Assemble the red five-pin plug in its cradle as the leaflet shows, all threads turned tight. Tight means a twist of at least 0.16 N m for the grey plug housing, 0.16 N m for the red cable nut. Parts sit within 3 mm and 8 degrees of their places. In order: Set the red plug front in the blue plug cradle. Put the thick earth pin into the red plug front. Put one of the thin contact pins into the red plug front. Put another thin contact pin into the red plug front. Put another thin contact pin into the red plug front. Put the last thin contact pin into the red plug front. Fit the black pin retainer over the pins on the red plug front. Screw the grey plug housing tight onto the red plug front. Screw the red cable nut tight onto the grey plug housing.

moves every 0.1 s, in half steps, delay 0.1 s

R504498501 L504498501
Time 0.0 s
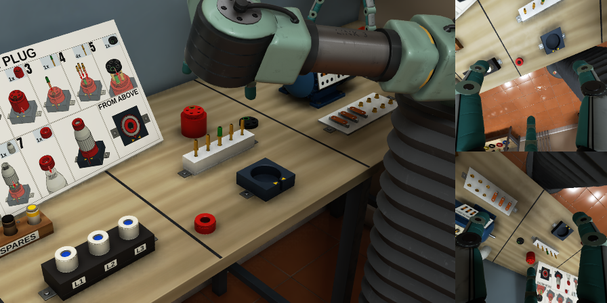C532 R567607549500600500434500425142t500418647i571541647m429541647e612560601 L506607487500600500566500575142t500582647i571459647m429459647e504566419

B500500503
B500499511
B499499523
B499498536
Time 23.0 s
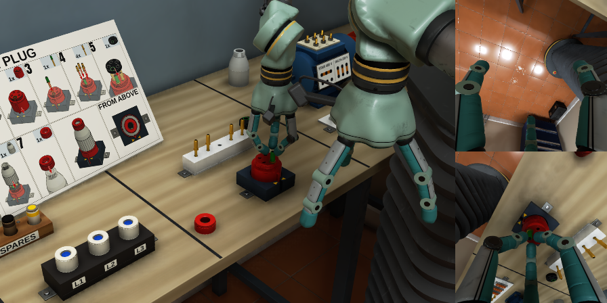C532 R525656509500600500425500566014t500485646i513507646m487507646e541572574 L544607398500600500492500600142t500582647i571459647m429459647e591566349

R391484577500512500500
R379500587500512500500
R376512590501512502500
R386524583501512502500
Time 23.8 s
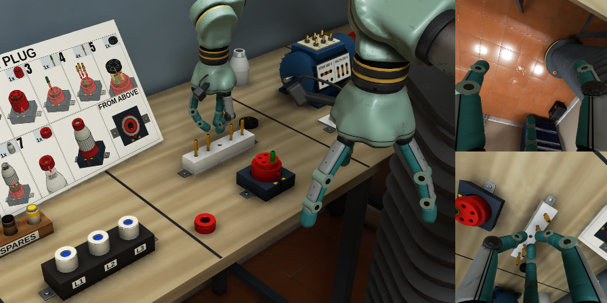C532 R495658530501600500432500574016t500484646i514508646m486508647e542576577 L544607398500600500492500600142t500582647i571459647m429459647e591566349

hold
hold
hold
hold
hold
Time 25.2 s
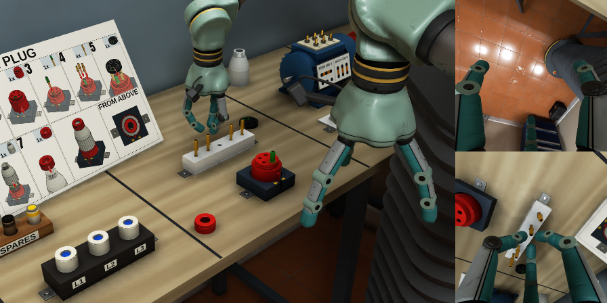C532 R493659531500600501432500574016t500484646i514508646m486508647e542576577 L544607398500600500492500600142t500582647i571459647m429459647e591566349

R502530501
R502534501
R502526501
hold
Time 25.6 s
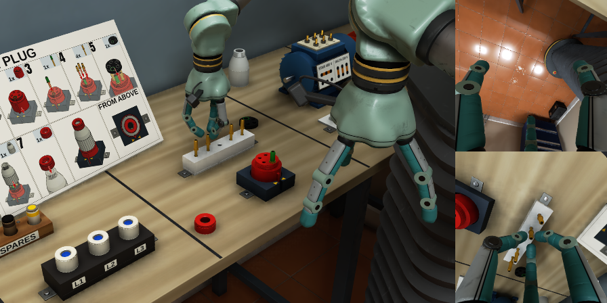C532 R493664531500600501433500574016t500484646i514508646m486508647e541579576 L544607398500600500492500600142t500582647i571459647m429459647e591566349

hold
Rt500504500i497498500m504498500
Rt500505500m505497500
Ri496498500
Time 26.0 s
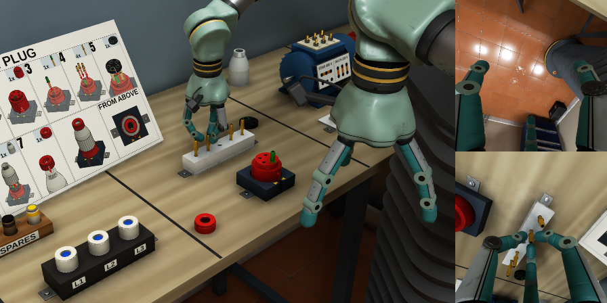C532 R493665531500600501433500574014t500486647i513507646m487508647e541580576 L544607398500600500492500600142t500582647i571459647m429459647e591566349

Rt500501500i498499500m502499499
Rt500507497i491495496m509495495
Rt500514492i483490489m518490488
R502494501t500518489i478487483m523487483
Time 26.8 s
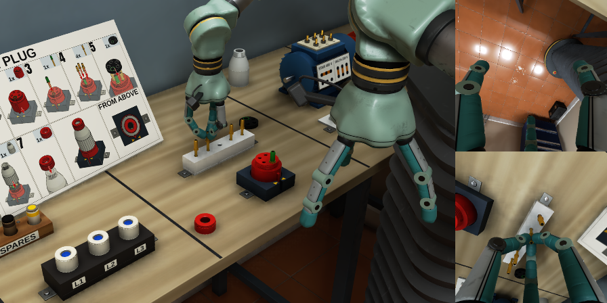C532 R493662531500600501433500574002t500491645i508505645m493504645e541578577 L544607398500600500492500600142t500582647i571459647m429459647e591566349

R562426470500488500500t500516490
R583430457500482500500
R602436448500480500500t500516491i480488486m520489486
R609440444500478500500
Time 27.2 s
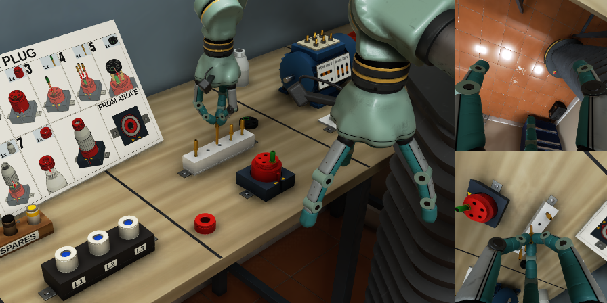C532 R502650526500600500428500569002t500491645i508505645m493504645e544569580 L544607398500600500492500600142t500582647i571459647m429459647e591566349

R609450446500478500500
R602460450499480498500
R584480459499484498500
R562502470499488498500t500515491i481489486m519489486
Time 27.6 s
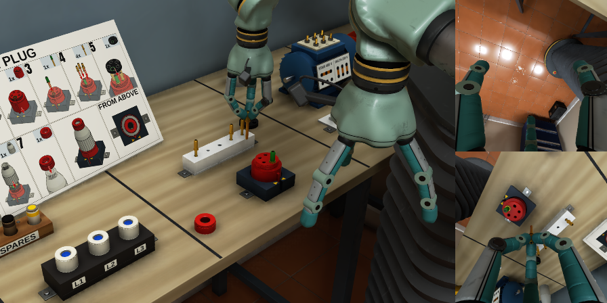C532 R518643517500600500421499561002t500491645i509505645m493504645e545564580 L544607398500600500492500600142t500582647i571459647m429459647e591566349

R539526483i482489487m518489487
R521542492
R510536499
hold
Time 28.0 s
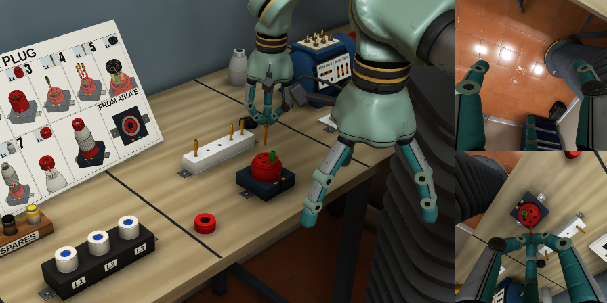C532 R524645514500600500418500558002t500491645i509505645m493504645e544566578 L544607398500600500492500600142t500582647i571459647m429459647e591566349

hold
hold
hold
hold
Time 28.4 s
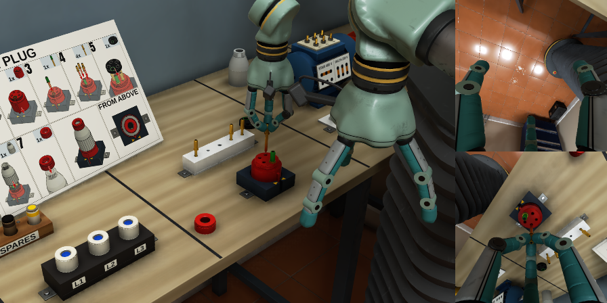C532 R524648514500600500418500557002t500491645i509505645m493504645e543567578 L544607398500600500492500600142t500582647i571459647m429459647e591566349

hold
hold
hold
R501498502
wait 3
R502504501
R502508501
R502516501
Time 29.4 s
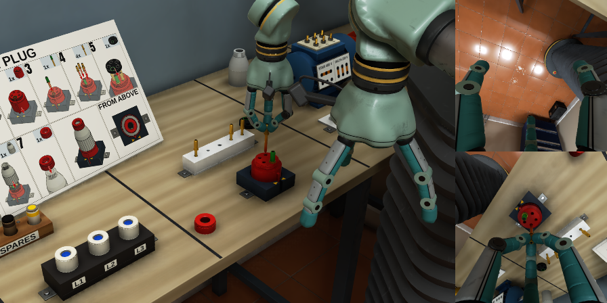C532 R524649514500600500418500557002t500491645i509505645m493504645e543568578 L544607398500600500492500600142t500582647i571459647m429459647e591566349

R502520501
R501530502
R501540502
R501550504
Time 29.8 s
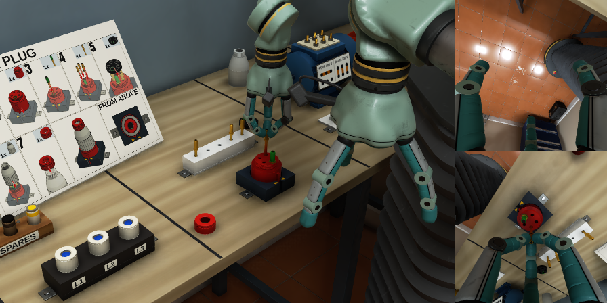C532 R524653514500600500418500558002t500491645i509505645m493504645e543571578 L544607398500600500492500600142t500582647i571459647m429459647e591566349

R501552504
R501538502
R502522501
hold
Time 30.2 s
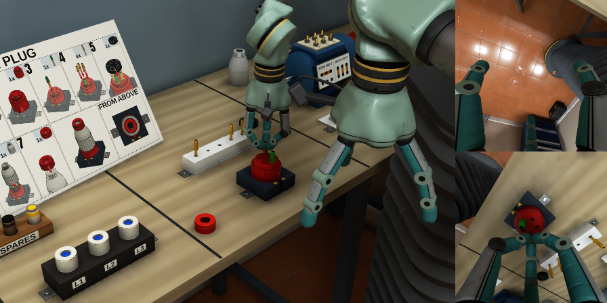C532 R524660515500600500418500557002t500491645i509505645m493504645e542575577 L544607398500600500492500600142t500582647i571459647m429459647e591566349

hold
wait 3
Rt500508496i490494494m510495494
Rt500499500i499500500m501500500
Rt500498500i501501500m499501500
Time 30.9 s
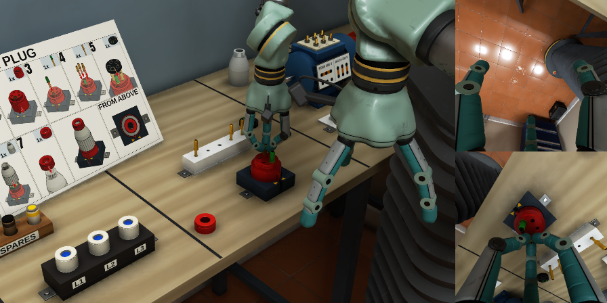C532 R524661514500600500418500557003t500491646i509505645m492505645e542575577 L544607398500600500492500600142t500582647i571459647m429459647e591566349

Rt500498500i502501500m498501500
hold
hold
R497486503500498500500t500498500i502501500m498501500
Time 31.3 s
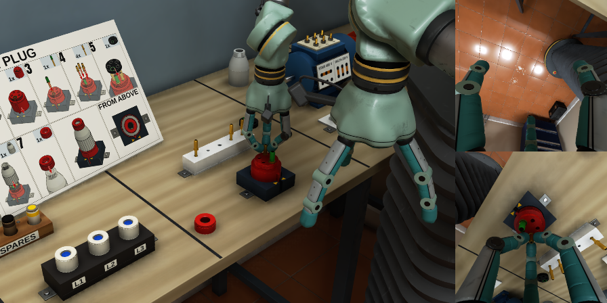C532 R524661514500600500418500557008t500488646i511506646m490506646e542575577 L544607398500600500492500600142t500582647i571459647m429459647e591566349

R491466505
R468452511500492500500t500498500m498501500
R435454521500486500500t500498500m498501500
R401466531500480500500i501501501m498501501
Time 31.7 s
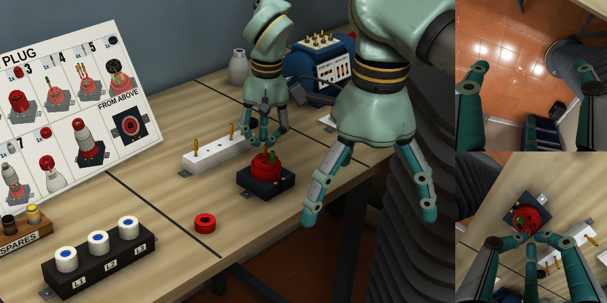C532 R520655516500600500416500555012t500486646i513507646m488507646e542572578 L544607398500600500492500600142t500582647i571459647m429459647e591566349

R378480537500476500500t500498501i501501501m498501501
R364492541500474500500m498501501
R362506542499472502500i501500500
R378520539499474502500i501500500
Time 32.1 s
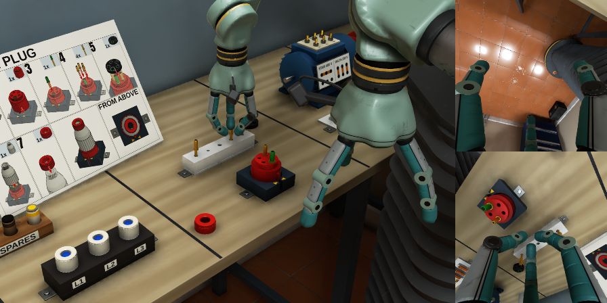C532 R500654521501600500410501544016t500484647i514508647m486508646e541571574 L544607398500600500492500600142t500582647i571459647m429459647e591566349

R405532531499478502500
R438532522501484502500
R468522511
hold
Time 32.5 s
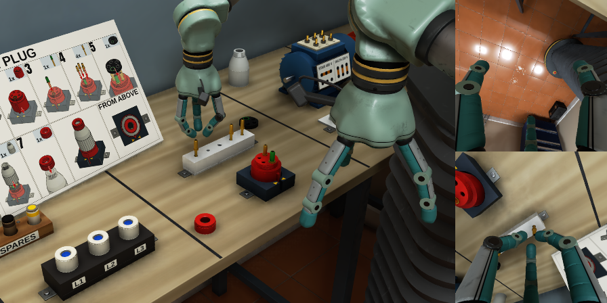C532 R487659525501600500406501535016t500484647i514508647m486508647e538576569 L544607398500600500492500600142t500582647i571459647m429459647e591566349

R499502502
hold
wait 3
R502508501
R502518501
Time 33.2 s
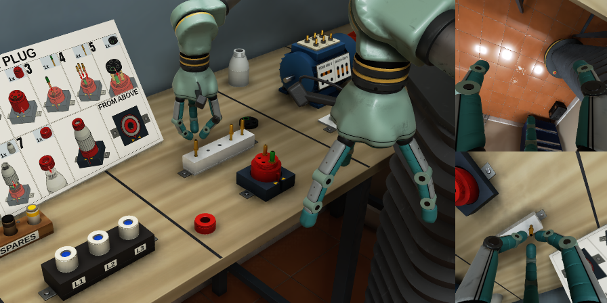C532 R487659525500600500406500534016t500484647i514508647m486508647e538576568 L544607398500600500492500600142t500582647i571459647m429459647e591566349

R502528501
R502532501
R502524501
R502514501
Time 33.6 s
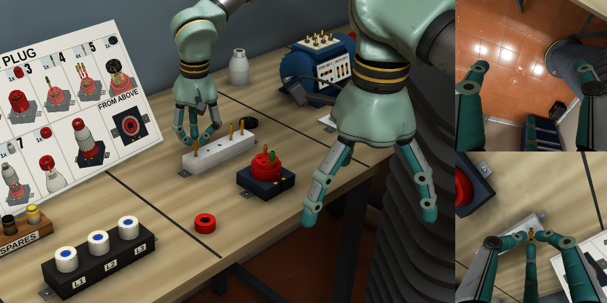C532 R487664525500600500406500534016t500484647i514508647m486508647e538579568 L544607398500600500492500600142t500582647i571459647m429459647e591566349

hold
Rt500505500i496498500m503498500
Rm504498500
Rt500505500i496498500m504497500
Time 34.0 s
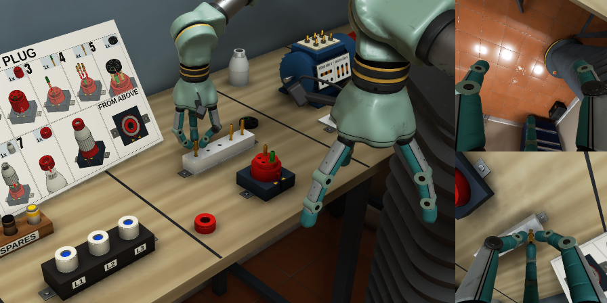C532 R487665525500600500406500534011t500487647i512507647m488507647e537580568 L544607398500600500492500600142t500582647i571459647m429459647e591566349

Rt500504498i496498498m504497498
Rt500511494i486492492m514492492
Rt500503498i497498498m503498498
Rt500507497i491495495m509495495
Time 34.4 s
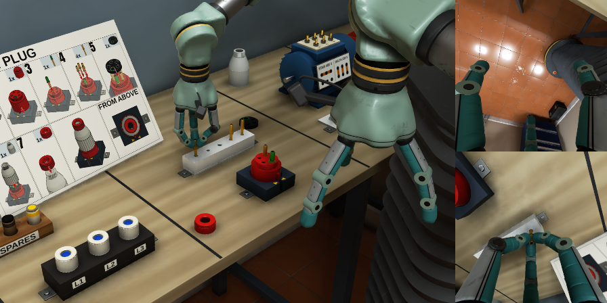C532 R487665525500600500406500534004t500491645i509505646m491505646e537580568 L544607398500600500492500600142t500582647i571459647m429459647e591566349

Rt500513494i484491490m516491490
R502492501t500518490i478487484m522488484
R502472501t500516490i479488485m521488485
R504448501t500514492i481489487m519490487
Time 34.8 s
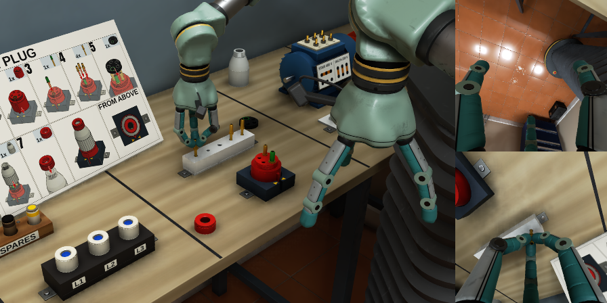C532 R487664525500600500406500534002t500492645i508505645m491504645e538580568 L544607398500600500492500600142t500582647i571459647m429459647e591566349

R519430494500496500500t500512493i483490489m518491489
R540424486500490500500i484490489m517491489
R570426476500484500500t500511494i485491490m516491490
R594430467500480500500m516492490
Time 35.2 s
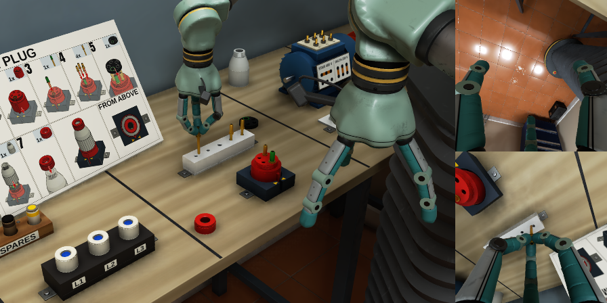C532 R491654523500600500405500530003t500492645i509505645m491505646e539572571 L544607398500600500492500600142t500582647i571459647m429459647e591566349

R611436460500476500500i485491491m515492491
R618442456500476500500t500510494i486492491
R616450456499476498500
R611460460499478498500t500509495m514493492
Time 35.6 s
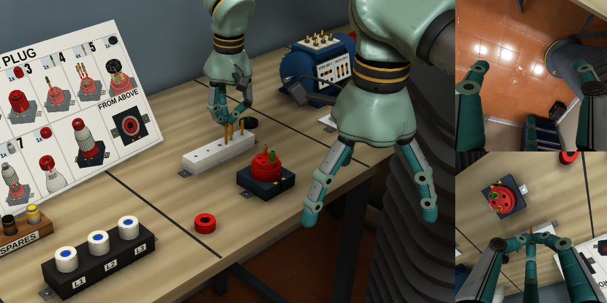C532 R508645517499600500402499518003t500492645i509505646m491505646e542564575 L544607398500600500492500600142t500582647i571459647m429459647e591566349

R593480467499482498500i487492492
R568500476500486500500
R542526486t500510495i486492491m515493491
R523540493
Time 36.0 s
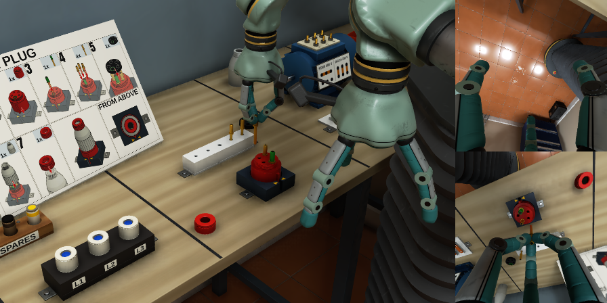C532 R520644512499600500400499510003t500492646i509505646m491505646e543562575 L544607398500600500492500600142t500582647i571459647m429459647e591566349

R510538499499498498500
hold
Rt500509495i487493492m513493492
Rm513494492
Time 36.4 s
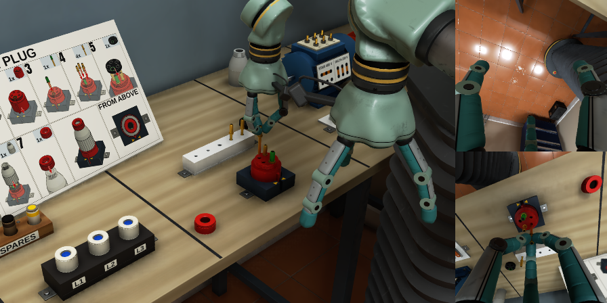C532 R521649511500600500400500509003t500492646i509505646m491505646e542566574 L544607398500600500492500600142t500582647i571459647m429459647e591566349

Ri488493493
hold
hold
R502502501
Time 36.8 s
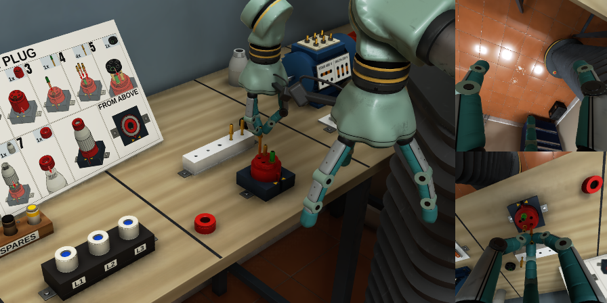C532 R521649511500600500400500509003t500492646i509505646m491505646e542566574 L544607398500600500492500600142t500582647i571459647m429459647e591566349

R504508501
R504514501
R504520501
R502530501
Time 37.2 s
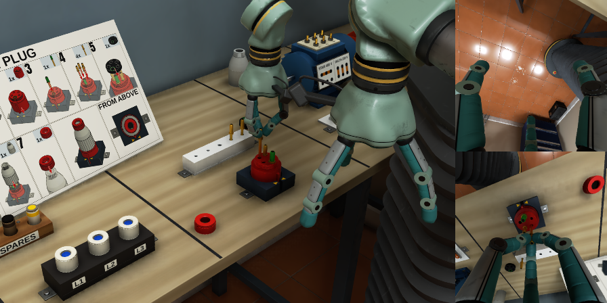C532 R521650511500600500400500509003t500492646i509505646m491505646e542566574 L544607398500600500492500600142t500582647i571459647m429459647e591566349

R501540502
R501550502
R501552502
R502540501
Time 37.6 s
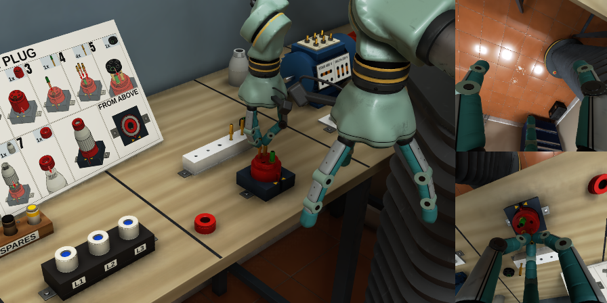C532 R521658511500600500400500509003t500492646i509505646m491505646e540571573 L544607398500600500492500600142t500582647i571459647m429459647e591566349

hold
hold
hold
hold
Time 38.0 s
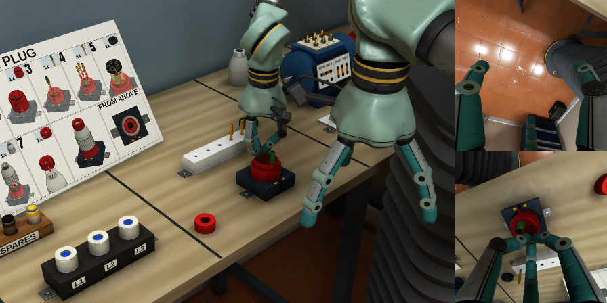C532 R521661511500600500400500509003t500492646i509505646m491505646e540573573 L544607398500600500492500600142t500582647i571459647m429459647e591566349

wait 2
Rt500504498i494497497m506497497
Rt500499500i499500500m501500500
Rt500498500i501501500m499501500
Rt500497500i502501500m498501500
hold
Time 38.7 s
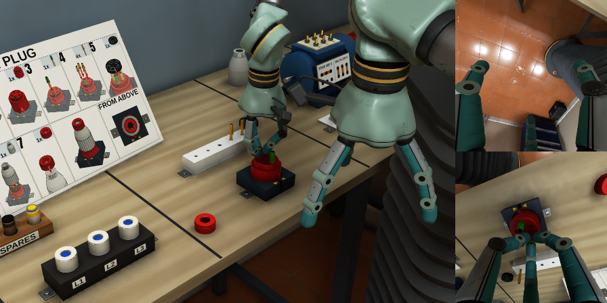C532 R521661511500600500400500509007t500489646i510506646m490506646e540573573 L544607398500600500492500600142t500582647i571459647m429459647e591566349

Rt500499500
Rt500499500
Rt500498500m499501500
R501486504t500496500i503502500m497502500
R498466509500502500500
R489454528500506500500
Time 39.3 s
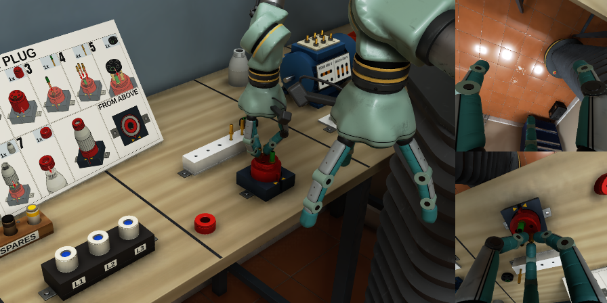C532 R521660511500600500400500509013t500485646i512507646m488507646e540573573 L544607398500600500492500600142t500582647i571459647m429459647e591566349

R477454559500510500500
R463466588500516500500
R451480612500520500500
R446494624500522500500t500499501
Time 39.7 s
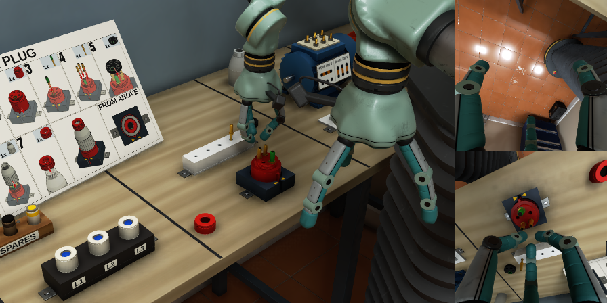C532 R517654520500600500401500515016t500484646i514508646m486508646e544569581 L544607398500600500492500600142t500582647i571459647m429459647e591566349

R445506626500522500500
R453520611500520500500
R464532585501516502500
R479534556501512502500
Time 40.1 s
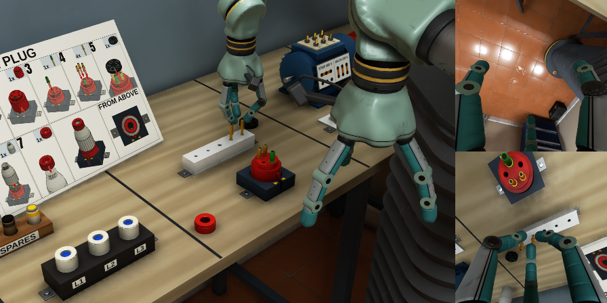C532 R508655538501600500403501526017t500483647i514508646m486508646e550571590 L544607398500600500492500600142t500582647i571459647m429459647e591566349

R489524532
hold
hold
hold
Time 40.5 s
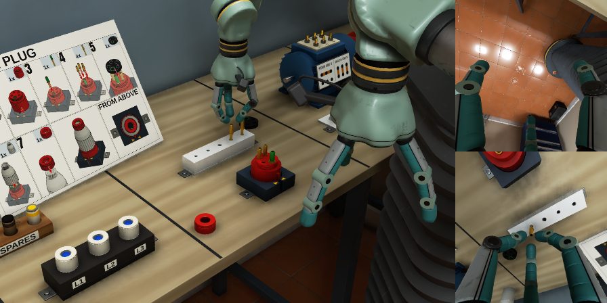C532 R506659543500600500404500530017t500483647i514508646m486508646e551573591 L544607398500600500492500600142t500582647i571459647m429459647e591566349

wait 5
R503496497
hold
hold
hold
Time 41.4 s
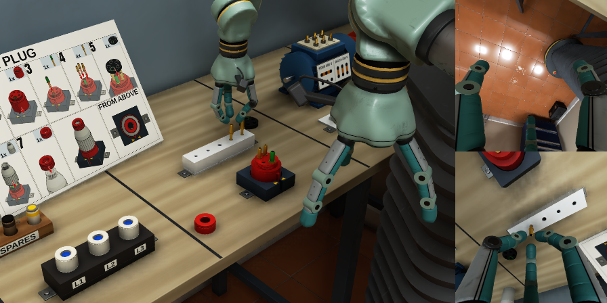C532 R506659543500600500404500530017t500483647i514508646m486508646e550573591 L544607398500600500492500600142t500582647i571459647m429459647e591566349

hold
R502508499
R502520499
R502530499
R502532501
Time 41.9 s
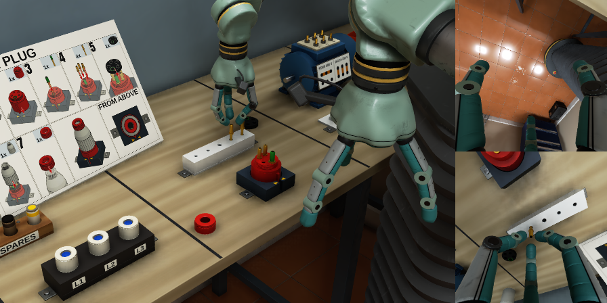C532 R506661543500600500404500530017t500483647i514508646m486508646e550574591 L544607398500600500492500600142t500582647i571459647m429459647e591566349

R502524501
R502514501
hold
Rt500505500i497498501m503499501
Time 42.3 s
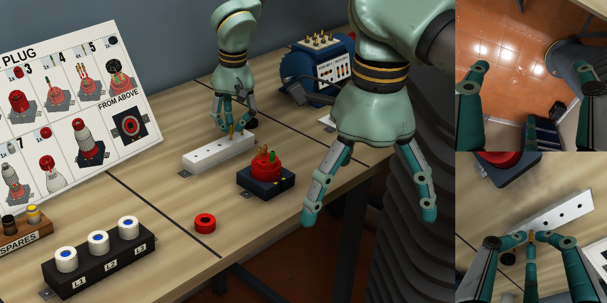C532 R506665543500600500404500530017t500483647i514508646m486508646e550576591 L544607398500600500492500600142t500582647i571459647m429459647e591566349

Rt500506500m503498501
Rt500506499i496498500m504498500
Rt500504498i495497498m504497498
Rt500511495i486492492m514492492
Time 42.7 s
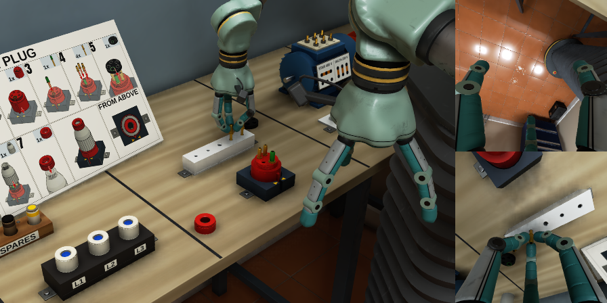C532 R506665543500600500404500530007t500489646i510506647m489506647e550576591 L544607398500600500492500600142t500582647i571459647m429459647e591566349

Rt500502499i496498498m504498498
Rt500508496i490494494m511494494
Rt500514492i482490488m518490488
R502494501t500515491i480489486m520489486
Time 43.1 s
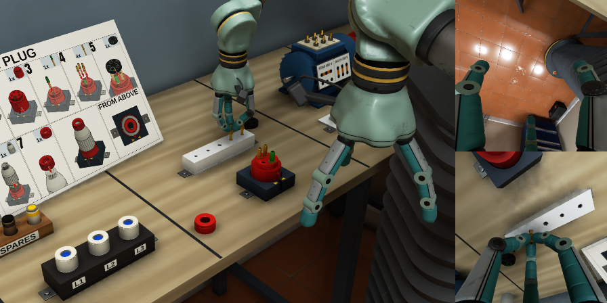C532 R506665543500600500404500530004t500491646i509505646m491505646e549576590 L544607398500600500492500600142t500582647i571459647m429459647e591566349

R502472501t500514492i481489487m519490487
R504444499i482490488m518490488
R508414491500504500500t500513493
R517396479500508500500
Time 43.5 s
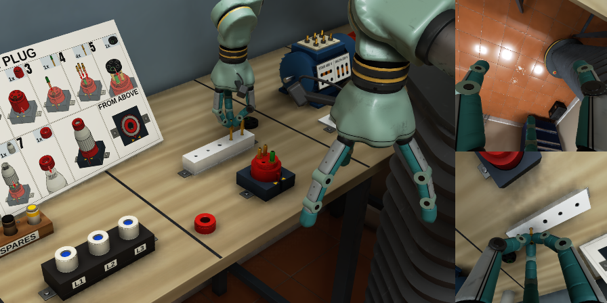C532 R506661543500600500404500530003t500492645i508505645m491505645e550575591 L544607398500600500492500600142t500582647i571459647m429459647e591566349

R533396457500512500500i483490488
R553404431500516500500t500512493m517491489
R568424410500516500500i483490489
R576444397500518500500i484491489
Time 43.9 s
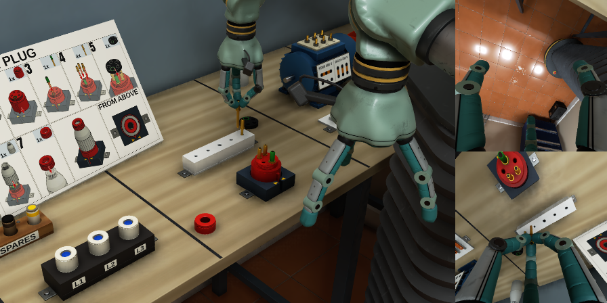C532 R512644534499600500407499537003t500492645i508505645m491505645e551565590 L544607398500600500492500600142t500582647i571459647m429459647e591566349

R581466391499516498500
R580484394499516498500
R568504410499514498500
R553522433500512500500
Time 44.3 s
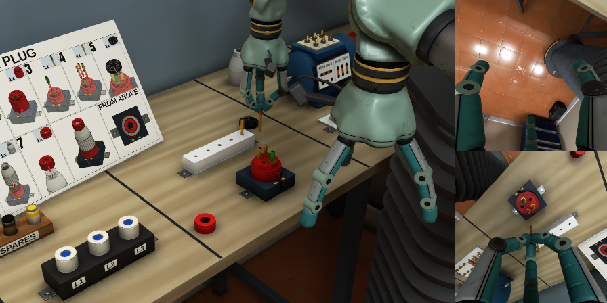C532 R524641518500600500410500544003t500492645i508505645m491505645e546562582 L544607398500600500492500600142t500582647i571459647m429459647e591566349

R534540459
R519550480
R509542493
hold
